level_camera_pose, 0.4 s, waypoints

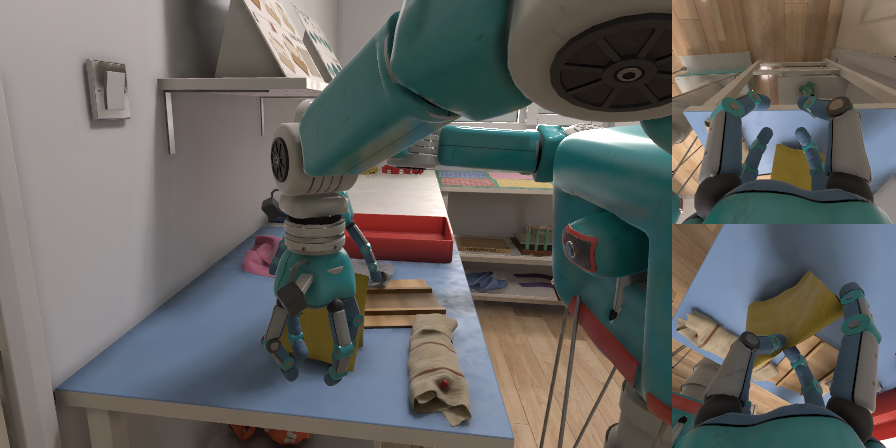R -16 238 653, -1 100 -1, 14 1 99, 0, tips 0 -6 120, 76 0 122, 0 8 121, -75 0 122. L -21 261 445, 0 100 0, -82 0 -57, 44, tips 0 29 123, 29 0 123, 0 -29 123, -28 0 123. Base. Camera 371, 0 24 97, 100 0 0
R496559413499600499514501599000t500500500i500500500m500500500r500500500 L495565361500600500418500443044t500500500i500500500m500500500r500500500 B500500500

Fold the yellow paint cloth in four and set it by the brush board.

R500555415500600500508500600000t500515489m500476481
